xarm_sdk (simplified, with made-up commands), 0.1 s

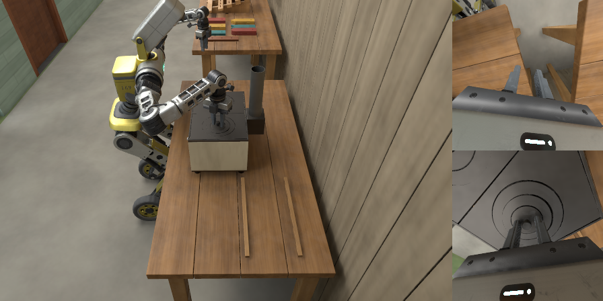R 348 -379 226, 0 0 -100, 85 -53 0, 29. L 329 400 203, 0 0 -100, 54 84 0, 30. Base. Camera 275 -1461 1065, 7 73 -68, 99 -10 -1
right.set_servo_cartesian([347.5, -379.5, 226.2, 179.8, 0.2, 58.0])
right.set_gripper_position(224)
left.set_servo_cartesian([328.8, 399.9, 202.6, 179.9, 0.2, 147.5])
left.set_gripper_position(231)
base.move(0.0, 0.0, 0.0)

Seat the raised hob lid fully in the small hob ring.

right.set_servo_cartesian([348.5, -379.7, 248.2, 180.0, -0.3, 58.0])
left.set_servo_cartesian([328.9, 399.7, 202.7, 179.9, 0.2, 147.5])
base.move(-0.1, 0.0, 0.0)
